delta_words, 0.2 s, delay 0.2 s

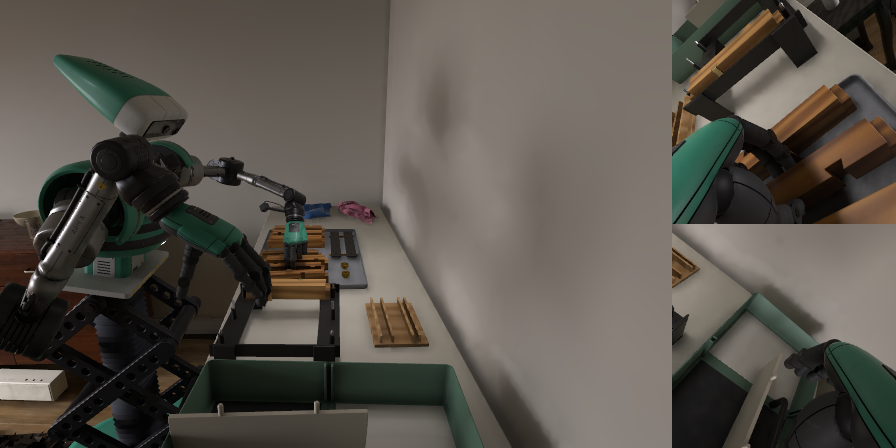R -163 269 528, -1 100 0, 100 1 3, 96, tips 15 -12 123, 21 106 124, 4 106 125, -13 107 122, -28 104 102. L -144 521 1215, 0 100 0, -7 0 100, 25, tips 15 -27 124, 23 -67 125, 7 -67 125, -10 -40 62, -21 -40 56. Base. Camera 566, 0 30 95, 100 0 0

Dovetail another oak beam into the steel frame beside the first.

R right 0t500500500i500500500r500500500 L up 7 close 15t502488497i499507499m500506498r500499495l500499497 B500500500
